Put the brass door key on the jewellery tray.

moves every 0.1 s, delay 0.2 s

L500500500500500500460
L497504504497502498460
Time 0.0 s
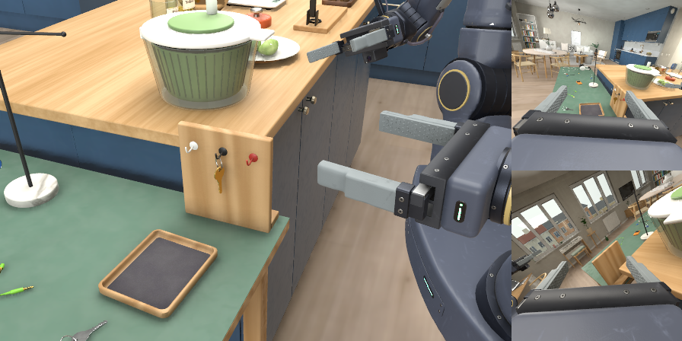C532 R534575467420507440448543574110e601503469 L523559353421507561561498579110e626507343

L493510511494505496460
L490516518490508494500
L487520522488511492500
L486522524487512491460
L485522524487512492460
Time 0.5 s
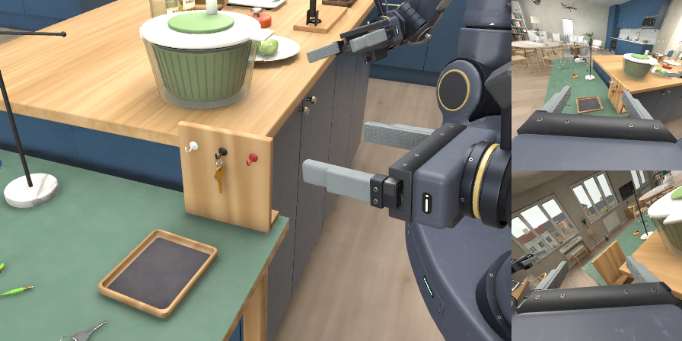C532 R534575467420507440448543574110e601503469 L520564359428519567568502573090e623507339

L485522525486512493460
L484523524486512494500
L484524525487513494500
L483524525487513493500
L483524525487513494500
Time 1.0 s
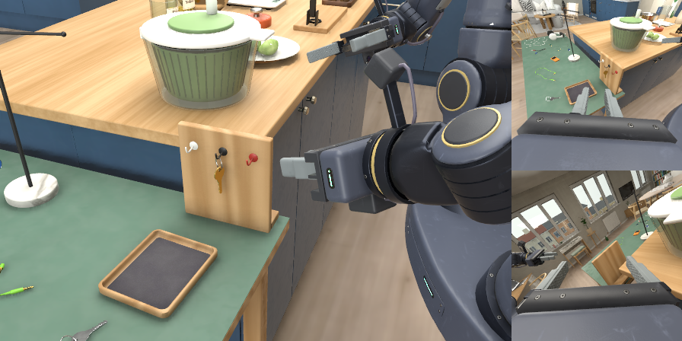C532 R534575467420507440448543574110e601503469 L511577372449546573584508554028e607504326

L481524526488514495500
L480525528488515496500
L479526529489515497500
L479527530490515497500
L478528531490516497500
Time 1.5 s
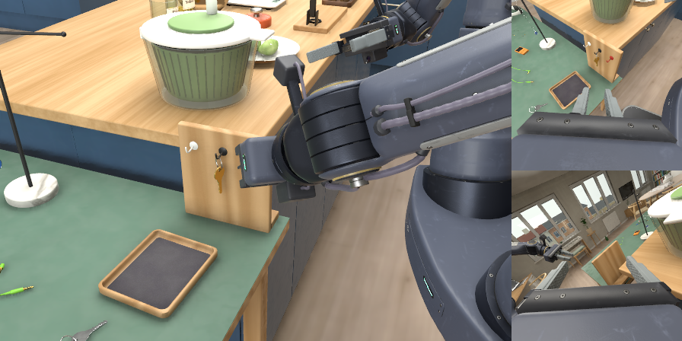C532 R534575467420507440448543574110e601503469 L501590387473566570596509528028e578509314

L477529534492517497500
L477530535495517497500
L480529536497517496500
L484527536498517496500
L489523532499512497500
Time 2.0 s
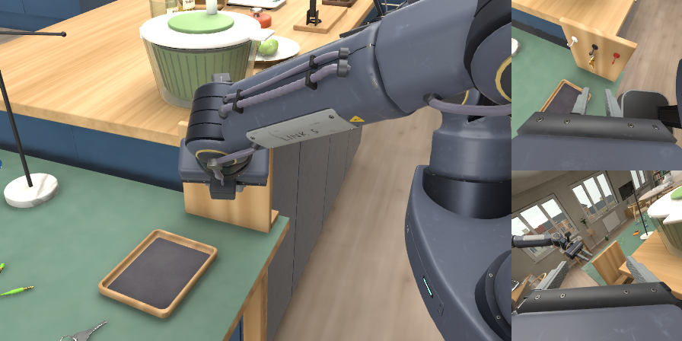C532 R534575467420507440448543574110e601503469 L488606406499576565600504496028e544521322

L493518525500506498500
L497510516
hold
hold
L501499499
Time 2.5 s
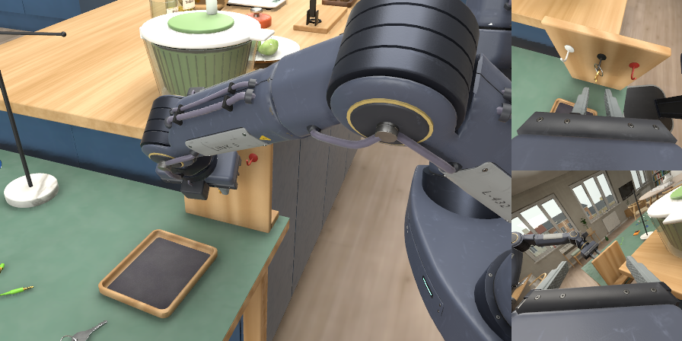C532 R534575467420507440448543574110e601503469 L484616419513577563598499480028e527534335

R501499499
hold
L501499499
L502498498
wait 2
L501500501500500500494
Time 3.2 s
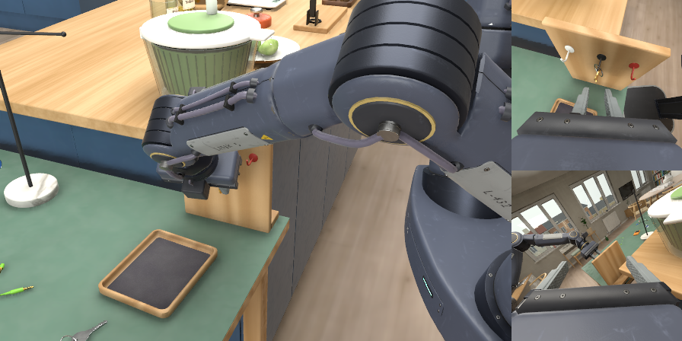C532 R534575467420507440448543574110e601503469 L484616419512577563598500481028e527533335

L501503507
L502507514
L503508517
L503507517500499501500
L503505514
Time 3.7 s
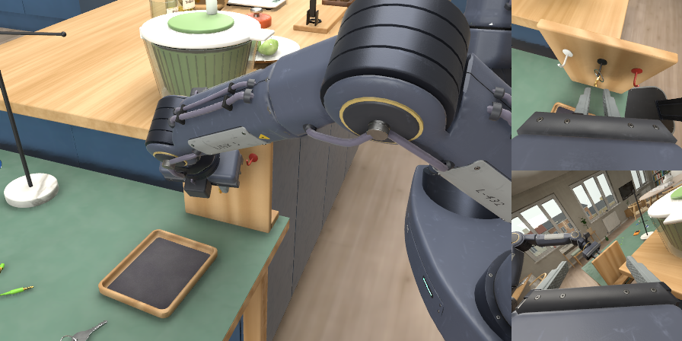C532 R534575467420507440448543574110e601503469 L484618423513577563598499481022e526534337

L503503510
L501501505501500500500
hold
L501499499
L501499499500500500478
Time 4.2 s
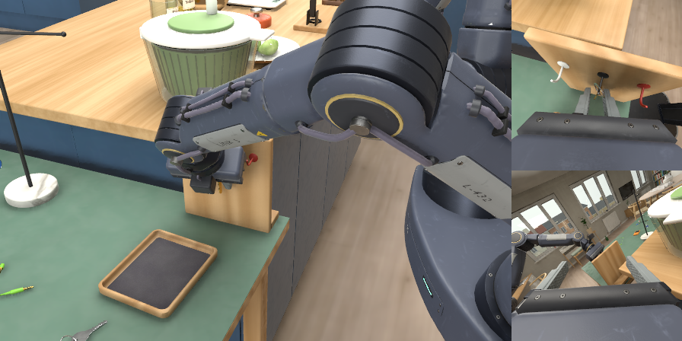C532 R534575467420507440448543574110e601503469 L485620429512577563598500482022e524536341

L501499499
hold
hold
hold
hold
hold
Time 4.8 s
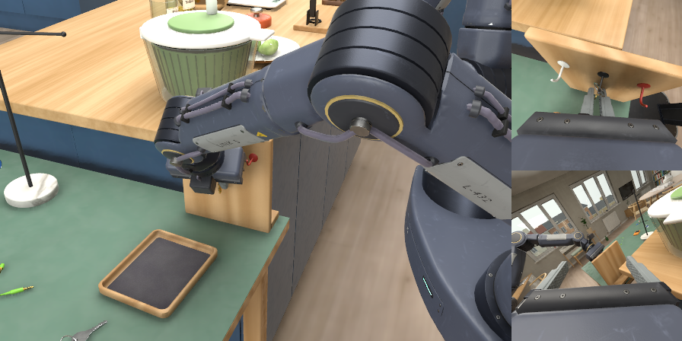C532 R534575467420507440448543574110e601503469 L485620429512577563598500482002e524536341

hold
L499495493498500501500
L496491487497500501500
L496488485496500501500
L496487487495500500500e506493498
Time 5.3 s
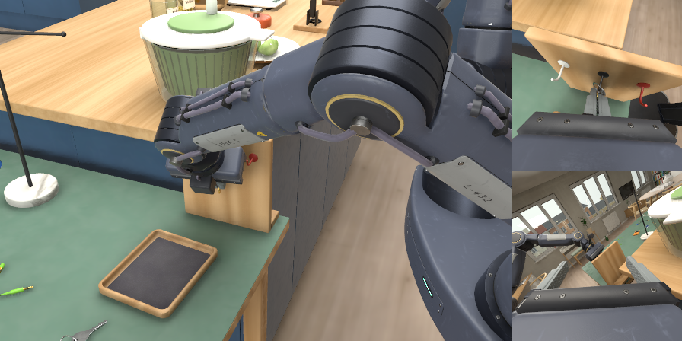C532 R534575467420507440448543574110e601503469 L485620428512577562598500482002e525535341

L498484491495500501500
L499483495496500501500
L501482498497500501500
L501481499498500500500
L501481499
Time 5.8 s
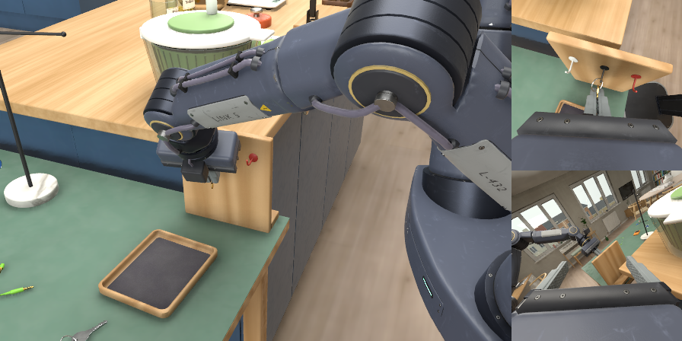C532 R534575467420507440448543574110e601503469 L483612422510582556598500482002e529530341

L499482497500500501500
L496485490500502504500
L491489482499504508500
L486497477499506512500
L483506475498507515500
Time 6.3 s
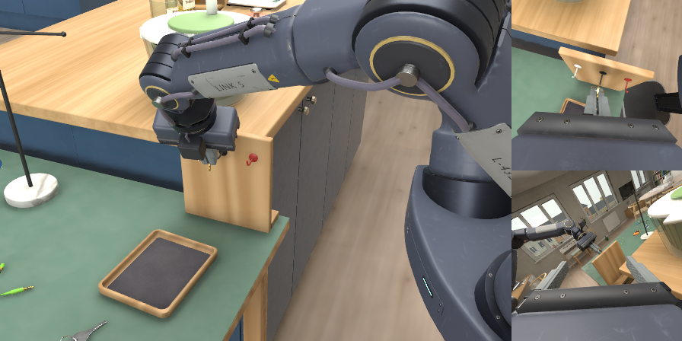C532 R534575467420507440448543574110e601503469 L482603420509583555598502481002e533526341

L482512477497506517500
L483515481496505518500
L484516483495505518500
L486516485494504517500
L487517486493504517500
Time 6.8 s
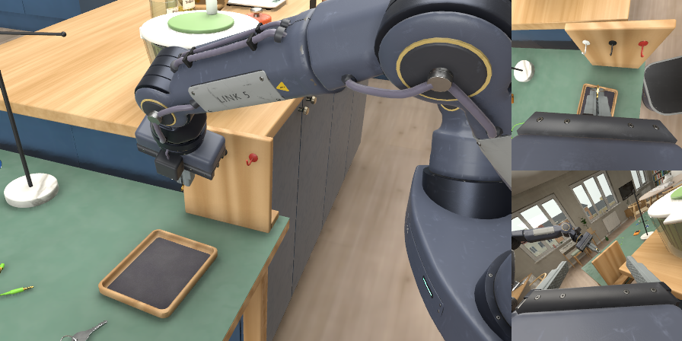C532 R534575467420507440448543574110e601503469 L473607409491586551591528469002e535525335

L488518487491504517500
L489520488489504516500
L490521489488504515500
L490522490487504513500
L491523491486504512500
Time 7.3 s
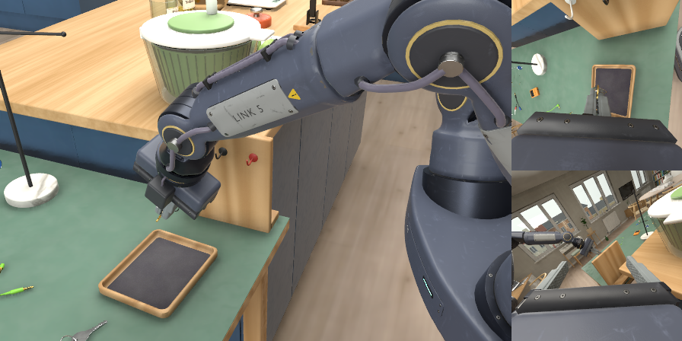C532 R534575467420507440448543574110e601503469 L465617402468586540576549456002e536524338

L493525492486505510500
L494525493487506508500
L497523495490505506500
L499518497493503504500
L500511498496502502500
